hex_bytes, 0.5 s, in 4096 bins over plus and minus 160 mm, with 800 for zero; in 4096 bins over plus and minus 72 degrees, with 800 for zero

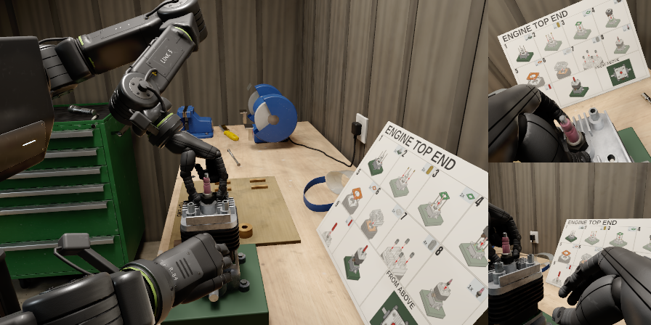R -73 287 399, -4 63 78, 87 -36 34, 11, tips 13 27 105, 18 51 105, 3 51 105, -10 52 102, -23 53 92. L -71 262 546, 11 94 -33, -97 3 -26, 16, tips 13 -20 104, 13 -59 105, 6 -37 62, -8 -34 55, -18 -33 50. Base. Camera 462, -1 35 94, 100 4 0

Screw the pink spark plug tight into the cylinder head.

7FB7FD7FB800800800DD880080080080080080080080080080080080080080080080C8078087C08058ACE977FF7AC7F580E8567F6800800800800800800800800800800800800
